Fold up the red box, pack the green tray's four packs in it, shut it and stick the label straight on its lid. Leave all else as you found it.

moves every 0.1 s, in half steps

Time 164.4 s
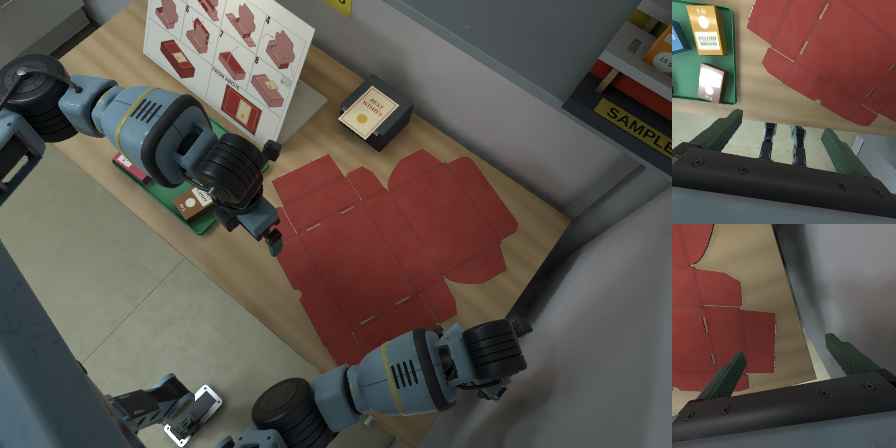C568 R562730275500600500571500430110e494700252 L475703330501600501571500430110e404656361

hold
hold
L501500496498498500500
L500500492494498499500
L501500485489496498500
L503500481485492497500e494500503
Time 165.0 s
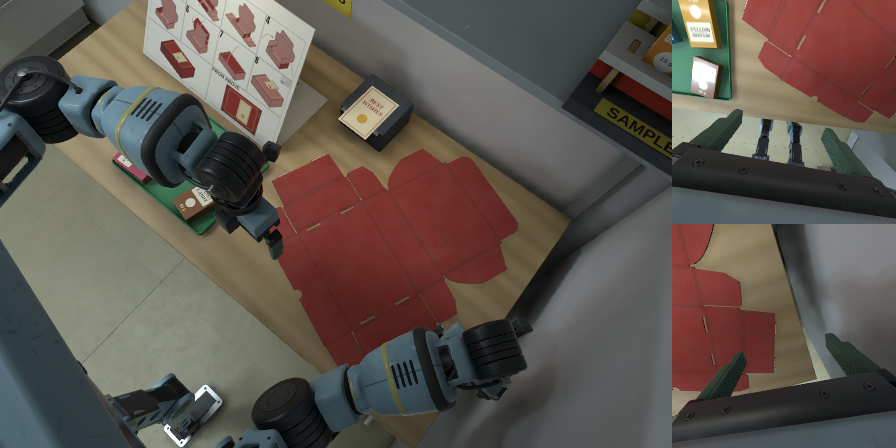C568 R562730275500600500571500430110e494700252 L475703328502600495573495432110e404657361

L505498475481490497500e494500503
L507496470479488496500e492504502
L508492466475486495500e490506502
L507488460469484496500e489506504
L508486458465480497500e489508504
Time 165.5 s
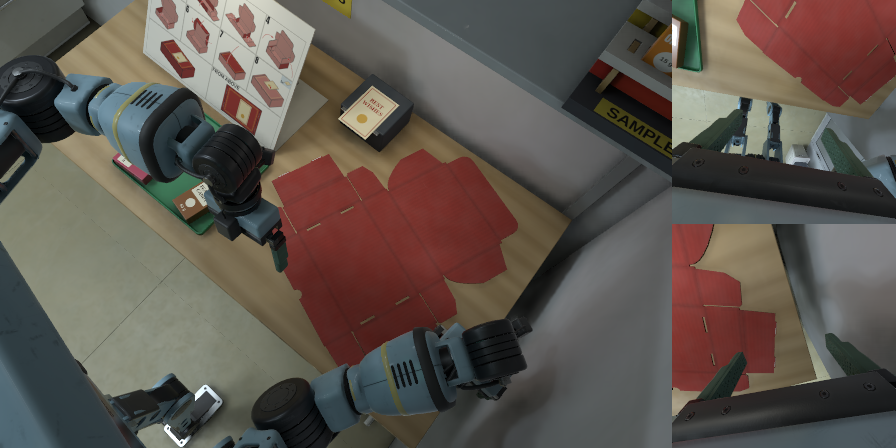C568 R562730275500600500571500430110e494700252 L477702319507596472581478445110e401658361

L514478455461478497500e489508504
L515468452457476498500e488508502
L518462454455472498500e484512503
L520452457451470499500e482510503
L523444459445468502500e483510505
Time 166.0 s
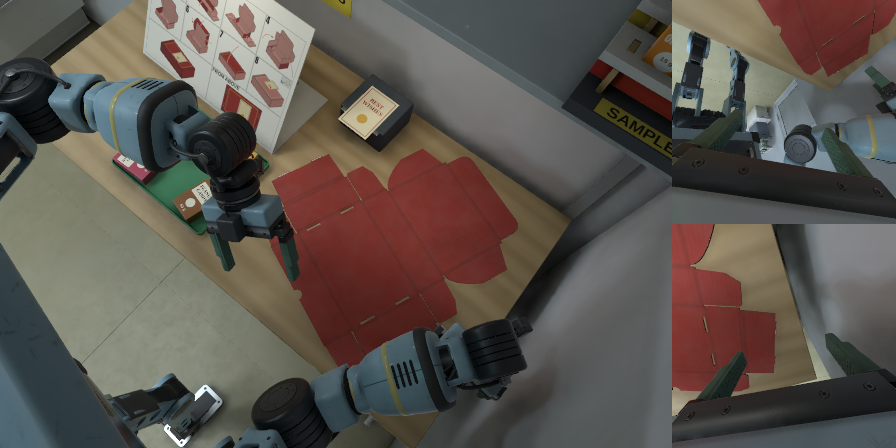C568 R562730275500600500571500430110e494700252 L482691306520576438590461481110e398660362

L528434466443464503500e481512506
L532426478440462505500e480514504
L534416487436460508500e478512504
L537410503433458511500e478514504
L538410519429458514500e476516503
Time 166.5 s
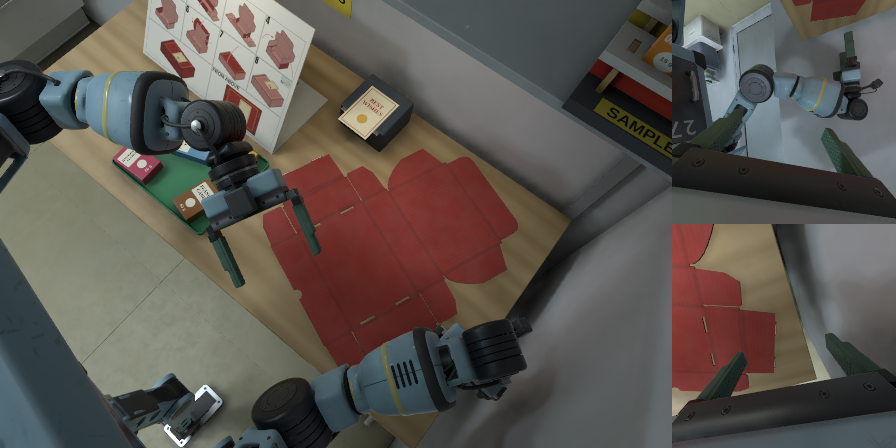C568 R562730275500600500571500430110e494701252 L491669303544534417589474537110e392663364

L540406537426458516500e476514503
L541406553424458519500e476512503
L540414572421458521500e476516503
L538420591419458522500e474514503
L533432608415460524500e472514501
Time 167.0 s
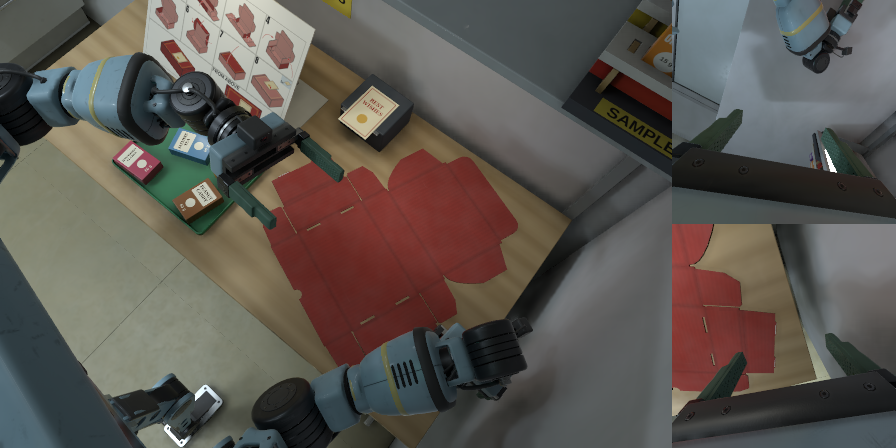C568 R562730275500600500571500430110e494701252 L501645322574487433567532568110e386666364

L528448623413460527500e472514501
L523464632412462527500e471514499
L516486639410462527500e471514499
L507502641410464527500
L502526638408468530500
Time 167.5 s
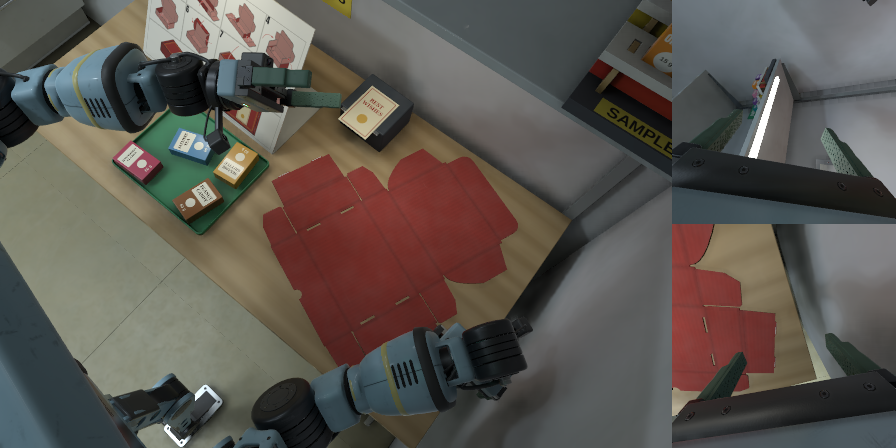C568 R562730275500600500571500430110e494700252 L505640359595474482531590529110e378669365

L500544628406470530500
L500564616404470533500
L500584596403474535500e494494503
L502598577403474535500e505488503
L503606560403472537500
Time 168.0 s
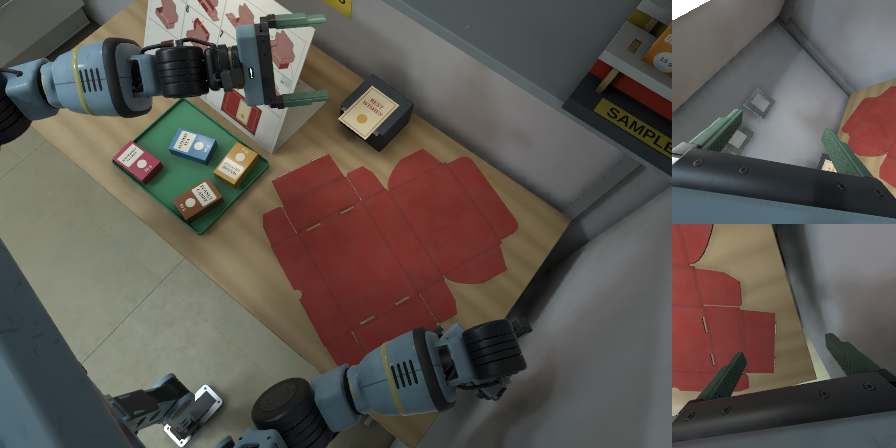C568 R562730275500600500571500430110e494701252 L506661386598507519504584447110e376668365

L498604545406470538500e519472504
L490608532409468538500e521466504
L478602523413462537500e521464504
L468592514417458536500e521462502
L459584508424458537500e519464503
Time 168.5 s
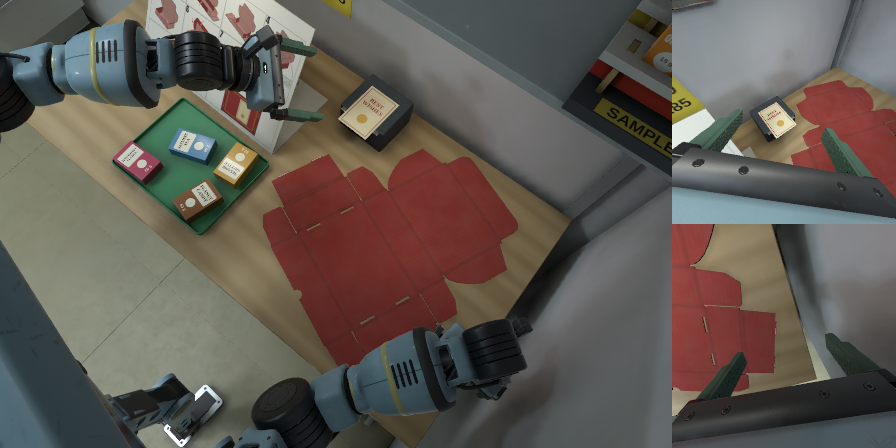C568 R562730275500600500571500430110e494700252 L501688393579557522514519403110e381659366

L453568501429456536500e518464501
L450554495434454537500e520464500
L451530491444454535500e522462498
L459510486455460533500e524466497
L471484485467468529500
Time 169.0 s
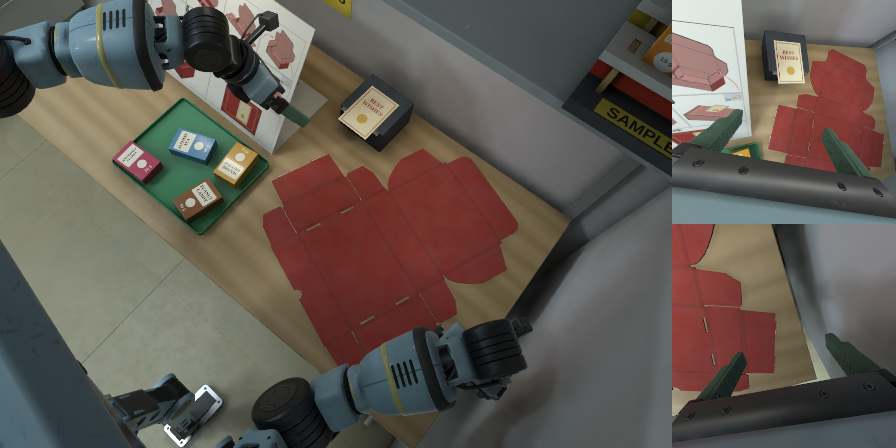C568 R562730275500600500571500430110e494700252 L488697391550586509553479418110e386650366

L483470485478476525500
L493458485490484520500
L497452484495488517500e529478492
L499452486499492515500e527484491
L500454488500494512500e525484491
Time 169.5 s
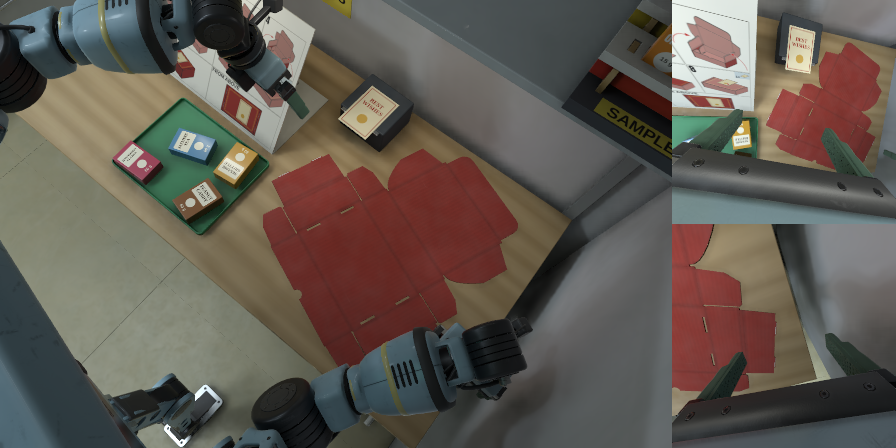C568 R562730275500600500571500430110e494700252 L487686386533594508566482427110e393643364

L500454490500496510500e523484492
L500460490502496510500e521488494
L500464492502498508500e517488495
L500472492501498506500e515490495
L498474492501498504500e511490494
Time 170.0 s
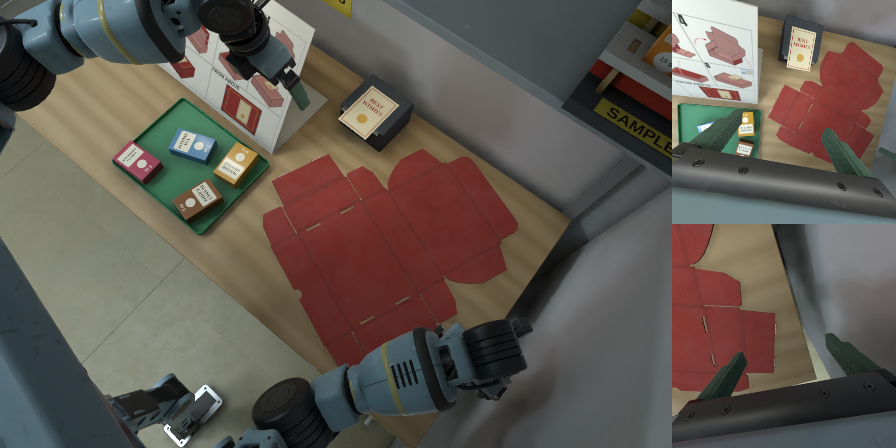C568 R562730275500600500571500430110e494701252 L487676384526596509570488429110e398640362

L499482494501498504500e509492496
L501488496e507496497
L500498498500500502500
L500494500
hold
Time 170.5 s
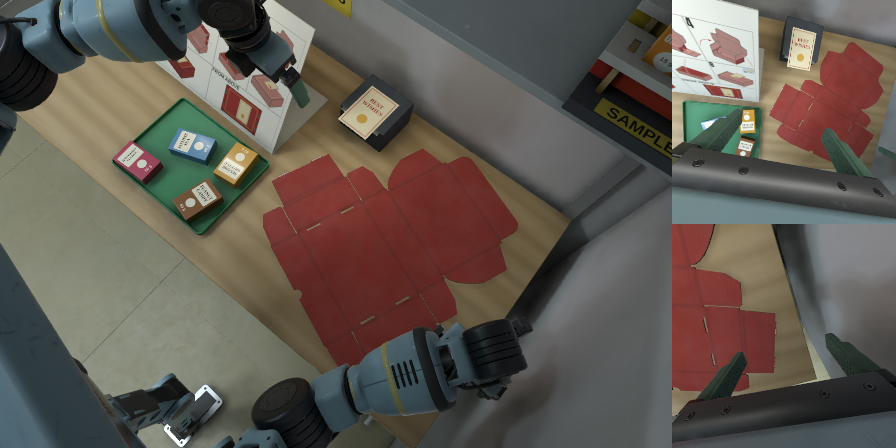C568 R562730275500600500571500430110e494700252 L486673383524596510570489430110e400638362

hold
hold
hold
R501496504
R504490509502498498500
R507484517505498495500
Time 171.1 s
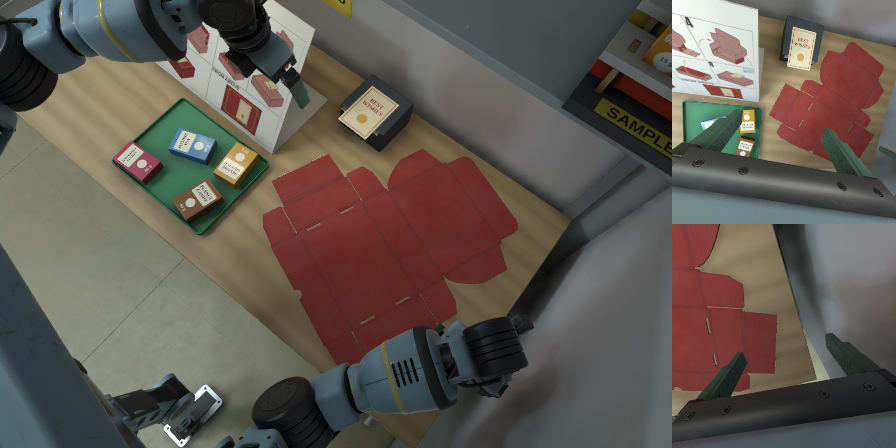C568 R563728276501600501572500430110e494700252 L486674383525596510570489430110e400638362

R511476526507496493500e506496501
R513464536508494488500e511494502
R515454546511494486500e511488504
R516444554513492485500e513482506
R516438560515490483500e517480505
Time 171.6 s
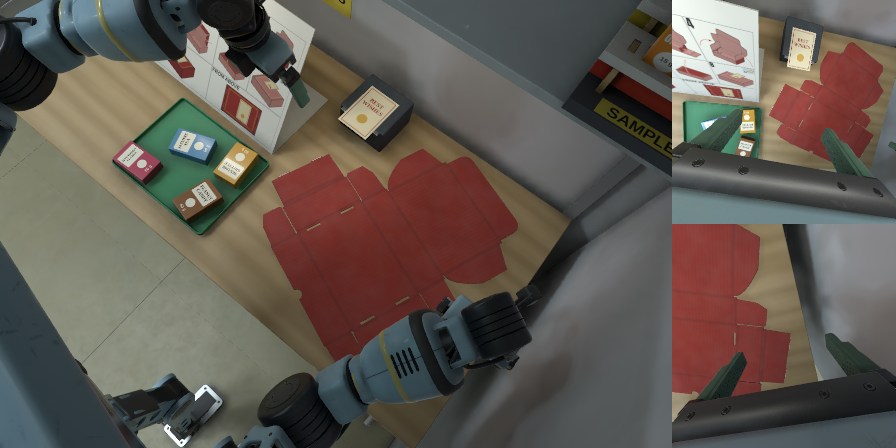C568 R566718286511599510575498434110e497697254 L486673383525596510570489430110e400638362

R511432567517490482500e518480507
R506420574519488482500e518474509
R501412579519486480500e520472508
R493406583521484480500e520470506
R484404587521482480500e520468506
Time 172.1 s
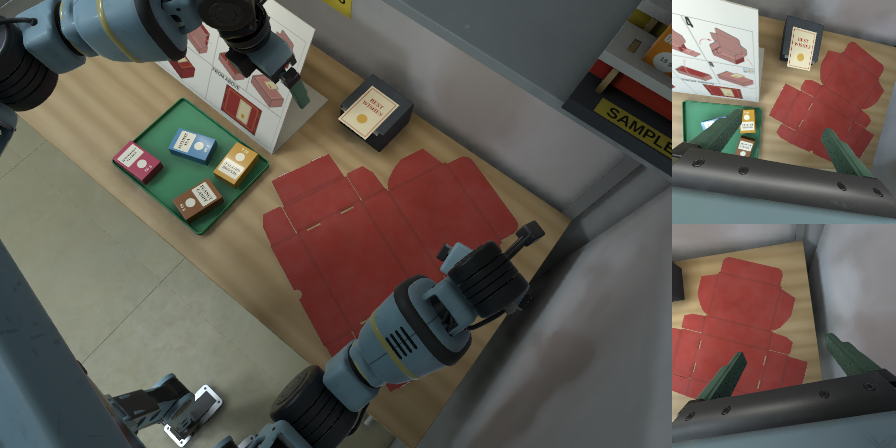C568 R567693309527591530583494444110e502690256 L486673383524596510570489430110e400639362

R474400588521482480500e520464508
R466402586521480482500e522464506
R455404584519478484500e523462506
R444408582517478484500e522458506
R433416578515476485500e521458504
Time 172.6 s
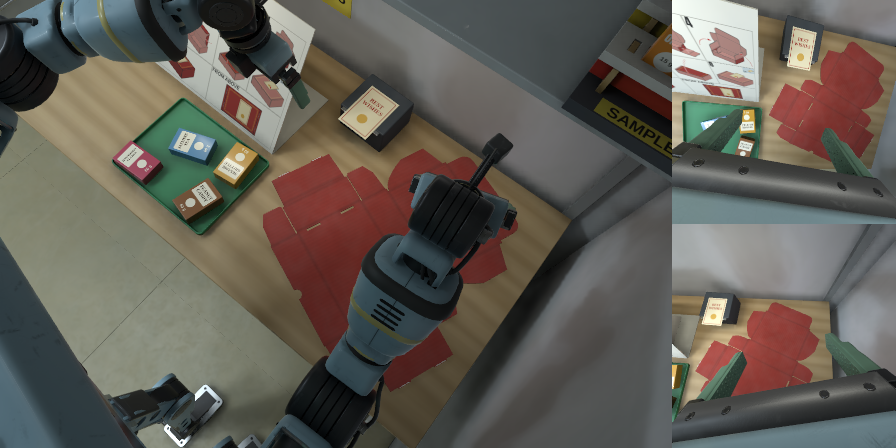C568 R557670330533581549590488458110e508679258 L486674383524596510570489430110e400639362

R426424573514476487500e521456502
R421436566511476492500e520454500
R418450559507478495500e520454500
R418462550505478495500e520454498
R420478542502480498500e520454496
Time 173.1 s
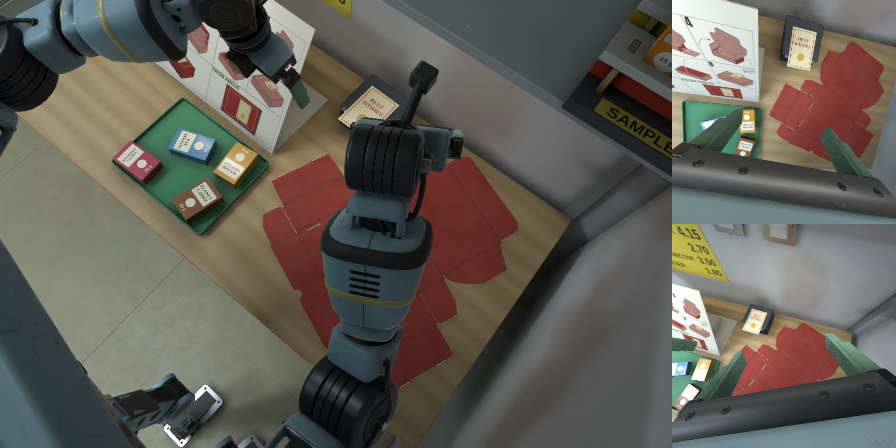C568 R533653349528573562596482478110e513666258 L486674383524596510570489430110e400639362

R425488535498482500500e517450495
R433502525494486503500e517450495
R442512517491490506500e517452493
R453522509489494506500e517452491
R464528501487496509500e516452489
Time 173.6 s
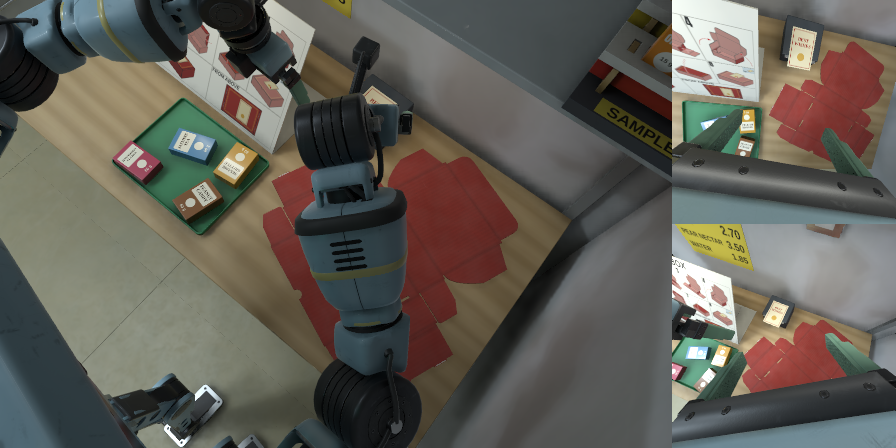C568 R517656354519579559598484489110e518653256 L486674383524596510570489430110e400639362

R474532493486500511500e514452487
R486536489486506511500e513454485
R497536484486510511500e511456486
R506536478484514513500e511458484
R514534475486516513500e511458484
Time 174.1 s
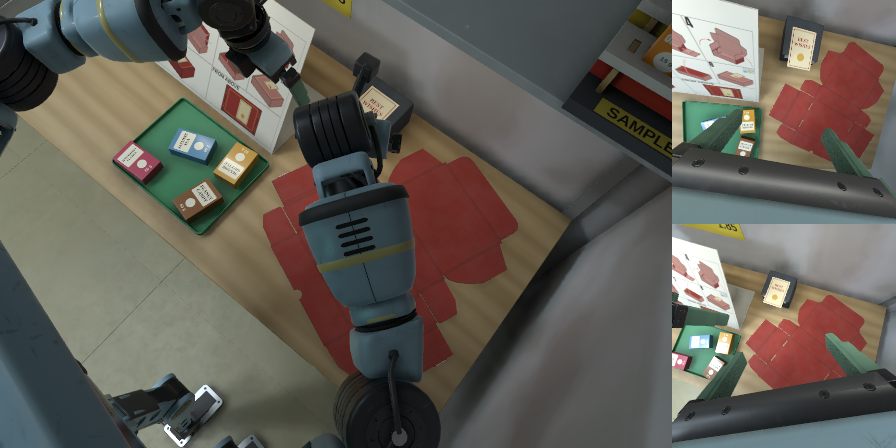C568 R515665350515587547598492483110e521641252 L486674383525596510570489430110e400639362

R523532473486520513500e509460482
R529526472488522512500e507462482
R531522470489524514500e507464482
R535520469490524514500e509468482
R537516471492524512500e506470480
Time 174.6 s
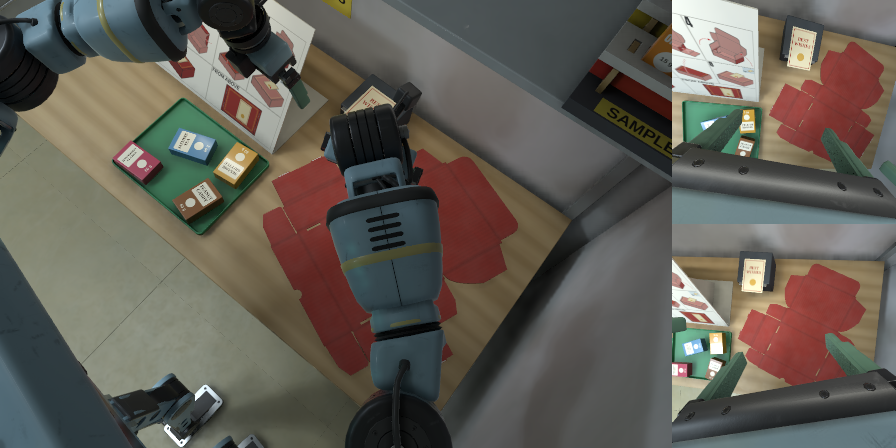C568 R523673343513593534593501463110e523631247 L486674383524596510570489430110e400639362

R539512470494526509500e504470481
R535506471496526509500e503472483
R535508471496524511500e505478483
R534504475498522509500e503478485
R532502478498520509500e504480487
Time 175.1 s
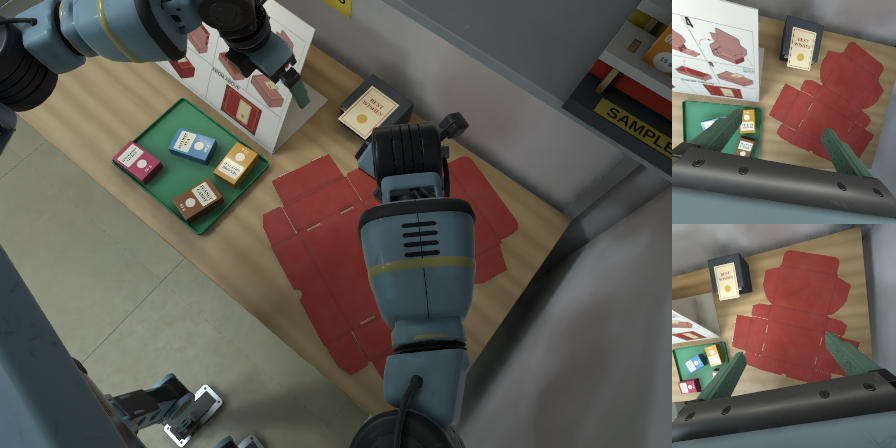C568 R533675334511596527580507441110e525624242 L486674383525596510570489430110e400638362

R527500481497518507500e502484489
R525500483499516506500e502486489
R520496486501514504500e500488490
R516498489501510504500e500492492
R511502492498508502500e501494496
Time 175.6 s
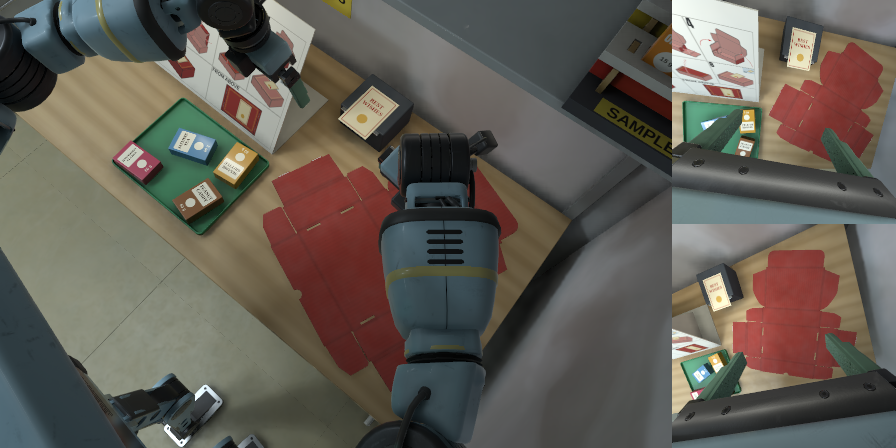C568 R539675330510596525572511431110e525620240 L486673383525596510570489430110e400638361

R507502495e502498498
R502500500500502500500e500498498
hold
hold
hold
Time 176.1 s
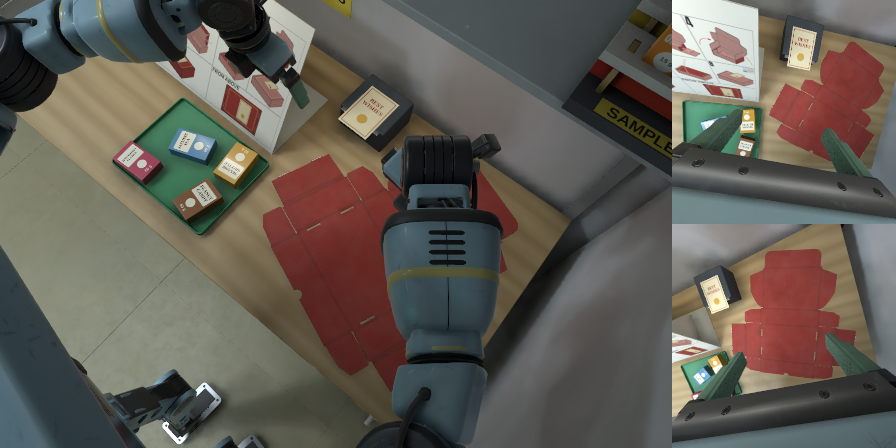C568 R540675330510596524570510430110e525620239 L486674383524596510570489430110e400639362

hold
B500502497
B500507491
B499514484
B499520477
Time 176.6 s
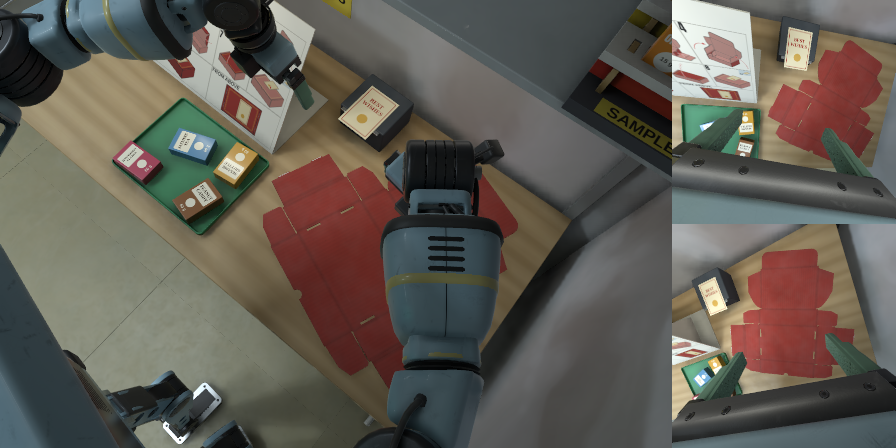C568 R540675328511596524568511427110e523620239 L489673383525596509568489427110e401638364

B499525470
B500530465
R500500500 B500533462
B499534459
B499535458
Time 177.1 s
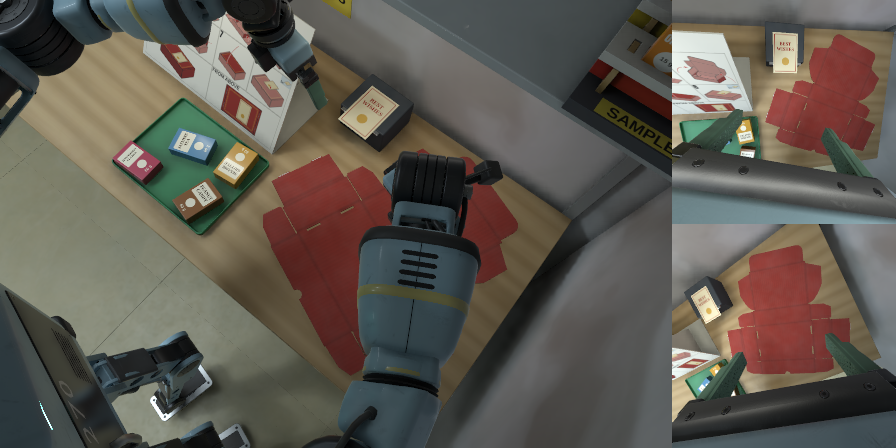C568 R539675322514596522557510419110e511620236 L496674384526596505557489418110e406638376

B500534459
B500533461
B499530464
B499526468
B500521474
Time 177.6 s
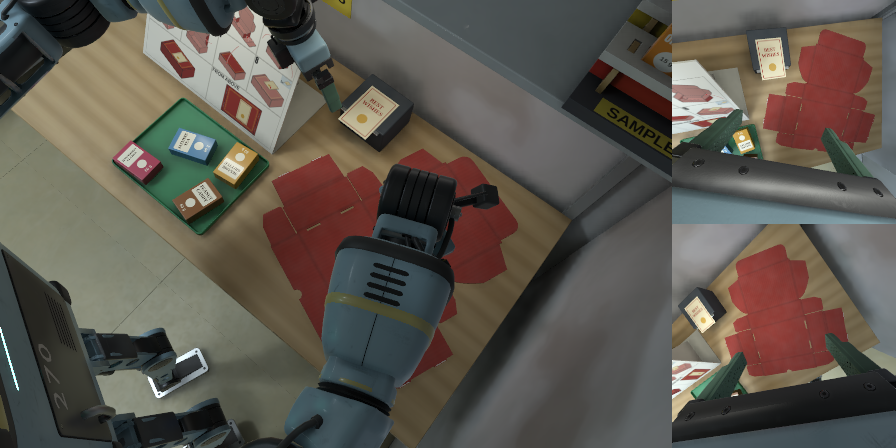C568 R538675317517596520545510412110e497620235 L503674384526596502545489411110e414639389

B500516480
B499510488
hold
hold
hold
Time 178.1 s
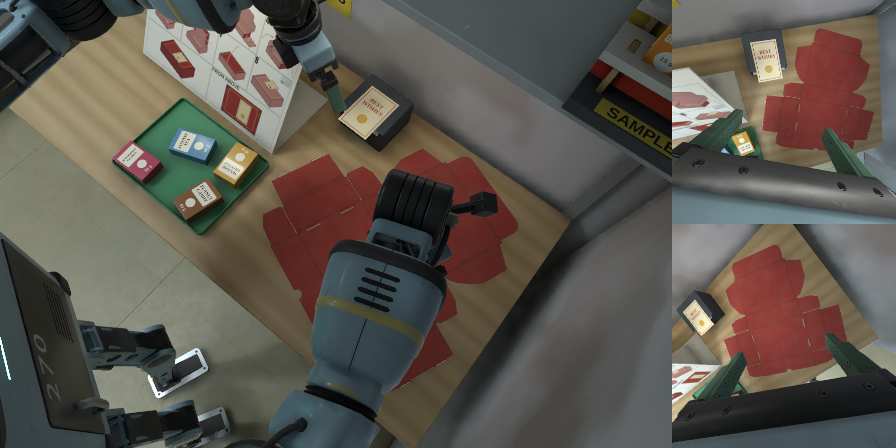C568 R538675315518596520543510410110e494620235 L505673383526596501543489410110e416639392

hold
hold
hold
hold
hold
R500502500 L500502500
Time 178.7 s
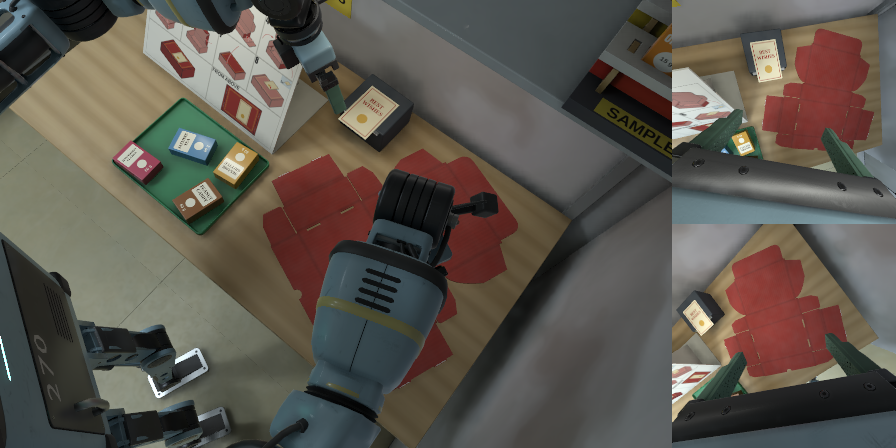C568 R538675315518596520543510410110e494620235 L505673383526596501543489410110e416638392

R502516502498500502500e514522497 L502514502e507520505
R502534502e531550492 L502532502498500502500e512548512
R504550499498500502500e544570487 L502548502499500504500e518570521
R504546499500500502500e546574483 L502546502498500502500e517576525
R500550500e544580487 L500550500e515580526
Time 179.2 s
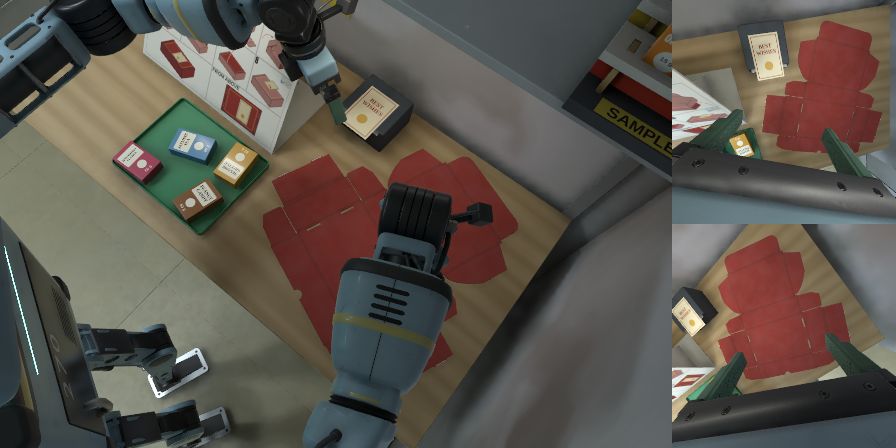C568 R538685315515597519543511410110e502634233 L506684383524597500543489410110e420652396

R498548500500500500500e539580491 L498548498e512578522
R500538500e529566492 L500536500e514564518
R500530500e526558495 L500528500e513556514
R500534498e522562496 L500534498e512560512
R498538500e520566498 L500538498e512562510
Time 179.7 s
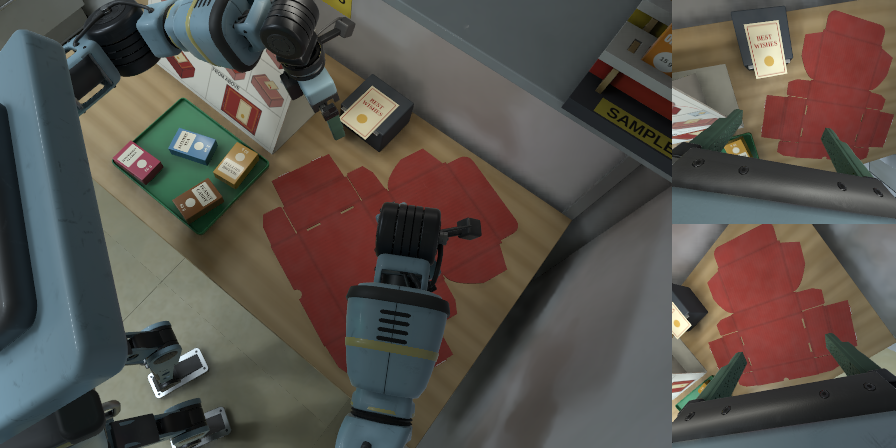C568 R538697315515597519543511410110e510653230 L506695383524597499543489410110e423671400

R500536500500500498500e518564499 L500536500502500500500e512560508
R500534500e516562501 L498534500e510558508
R500536500e515566501 L500534500e509560506
R498540500e515570501 L500538500500500498500e509562504
R498540500e513566502 L500540500e509560502
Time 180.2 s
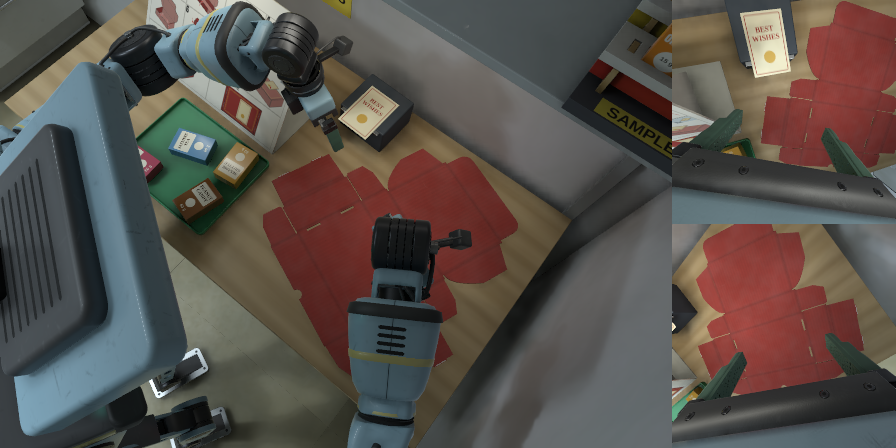C568 R538706315516597519543510410110e514671231 L505704383525597500543489410110e426688402

R500534500e511558502 L500534500e509554502
R500536500502500498500e509562502 L500536500502500500500e510556500
R500538500e509566504 L500538500e510558500
R500540500e507568507 L500538498e510558498
R500536500e506566511 L500534500500500498500e510556498
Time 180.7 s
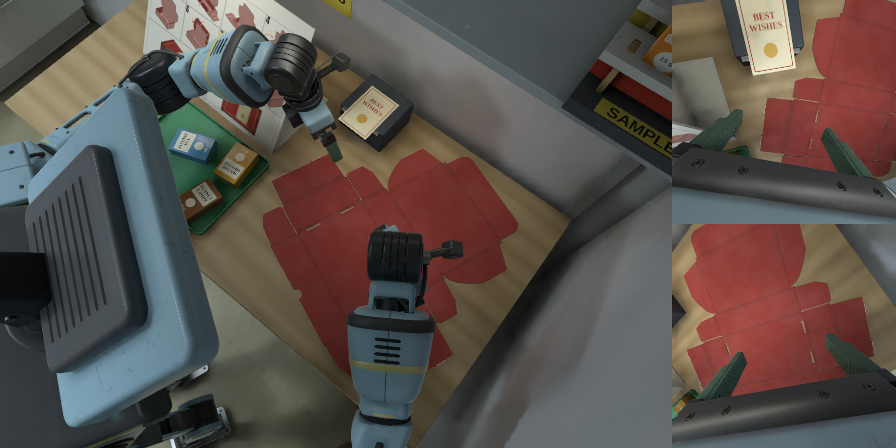C568 R538717315517597520543511410110e517688232 L505716383525597501543490410110e428703402

R498526500e505560513 L500526500e511550496
R498514500500500498500e503546514 L500514500e511536494
Re500526510 Le507518495
L500500500
L500502500
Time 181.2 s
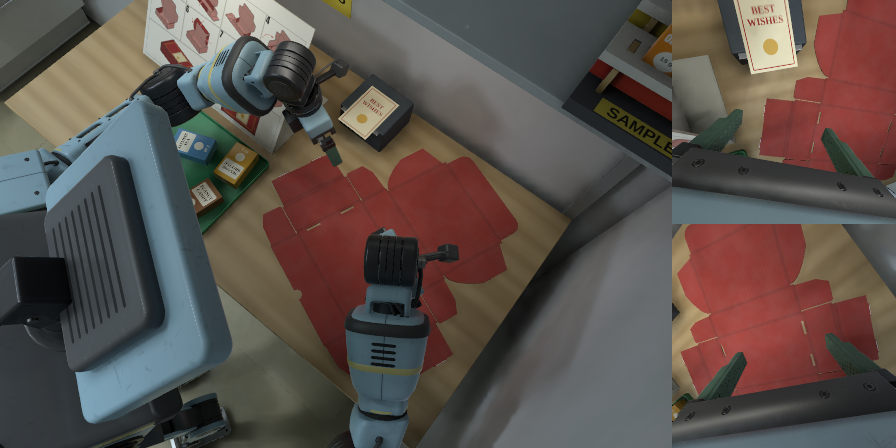C568 R538720315518596520543510410110e517698234 L505719383526596501542489410110e431711401

hold
hold
hold
Le488482512
Le483462519
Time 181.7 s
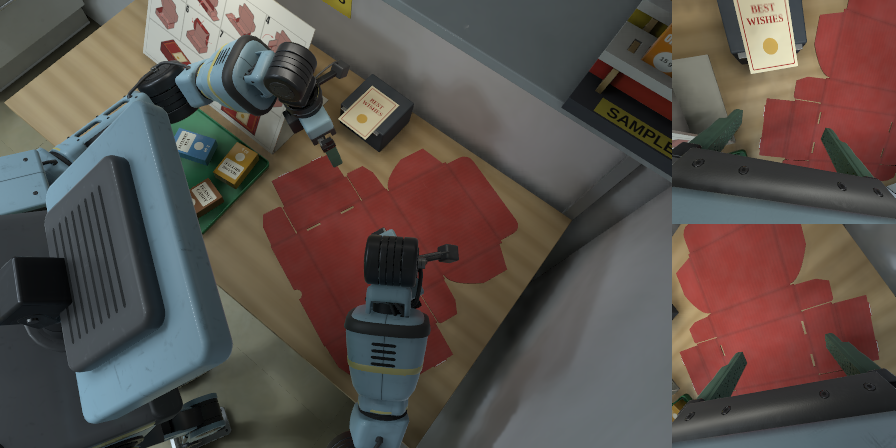C568 R538721315518596520543510410110e517699234 L505719383526597501543489410110e430709402

R500500500 Le479458520
Le479456518
Le481456516
Le480454514
Le480456512
